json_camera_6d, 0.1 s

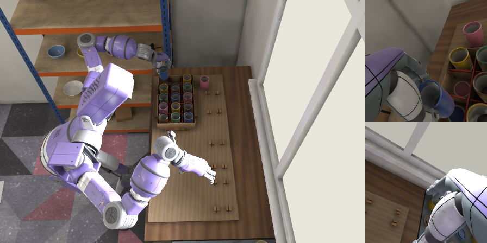R 53 201 1252, 2 56 83, 99 12 -10, 96, tips 15 -12 123, 21 106 124, 4 106 125, -13 107 122. L -109 -295 1835, 2 56 83, -72 58 -38, 44, tips 15 -16 124, 24 -76 125, 7 -74 125, -10 -43 55. Base. Camera 1506, -2 -56 -83
{"right": {"position": [0.053, 0.201, 1.252], "rotation": [0.158, -0.819, 0.552, 0.987, 0.120, -0.104], "gripper": 0.096, "thumb": [0.015, -0.012, 0.123], "index": [0.021, 0.106, 0.124], "middle": [0.004, 0.106, 0.125], "ring": [-0.013, 0.107, 0.122]}, "left": {"position": [-0.109, -0.295, 1.835], "rotation": [0.693, 0.591, -0.414, -0.721, 0.582, -0.376], "gripper": 0.044, "thumb": [0.015, -0.016, 0.124], "index": [0.024, -0.076, 0.125], "middle": [0.007, -0.074, 0.125], "ring": [-0.010, -0.043, 0.055]}, "base": [0.000, 0.000, 0.000]}

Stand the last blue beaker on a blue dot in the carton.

{"right": {"position": [0.053, 0.201, 1.252], "rotation": [0.158, -0.819, 0.552, 0.987, 0.120, -0.104], "gripper": 0.096, "thumb": [0.015, -0.012, 0.123], "index": [0.021, 0.106, 0.124], "middle": [0.004, 0.106, 0.125], "ring": [-0.013, 0.107, 0.122]}, "left": {"position": [-0.110, -0.283, 1.852], "rotation": [0.693, 0.591, -0.414, -0.721, 0.581, -0.377], "gripper": 0.029, "thumb": [0.017, -0.037, 0.120], "index": [0.023, -0.066, 0.123], "middle": [0.007, -0.065, 0.123], "ring": [-0.010, -0.043, 0.056]}, "base": [0.000, 0.000, 0.000]}
